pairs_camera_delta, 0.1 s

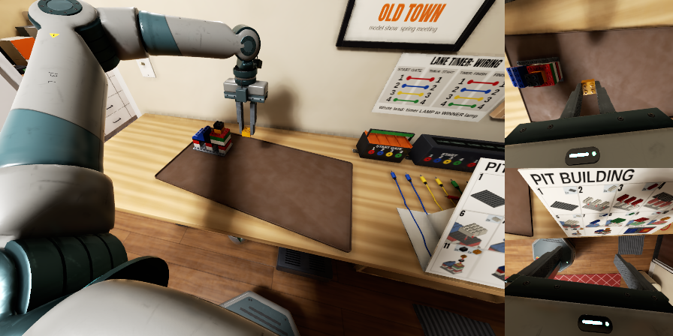R 543 114 231, 0 70 71, 92 28 -27, 128. L -19 -140 618, 1 70 71, 96 21 -21, 30. Base. Head 23 46. Camera 499, 0 -70 -72

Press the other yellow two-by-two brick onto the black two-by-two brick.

R: position x=+0 y=+0 z=+0 rotation rx=-0.1 ry=+0.0 rz=+0.0 | L: position x=-62 y=-38 z=+15 rotation rx=+0.5 ry=+0.9 rz=+0.9 grip=-10 | base forward=+0 left=+0 turn_left=+0.0
